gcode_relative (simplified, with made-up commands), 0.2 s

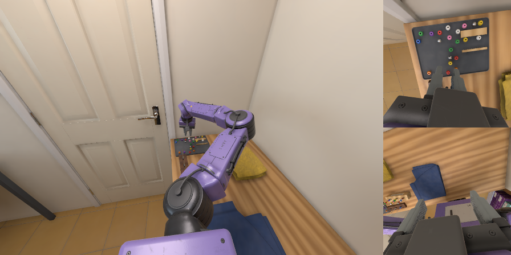R 355 46 496, 0 0 -100, 0 -100 0, 94. L 109 774 143, 5 21 -98, 97 -24 0, 22. Base. Head 84 33. Camera 60 89 636, 9 83 -55, 99 -10 0

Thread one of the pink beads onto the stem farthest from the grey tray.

T2 G91 G1 X3.6 Y30.6 Z-3.1 A0.0 B0.0 C8.3 S21.8
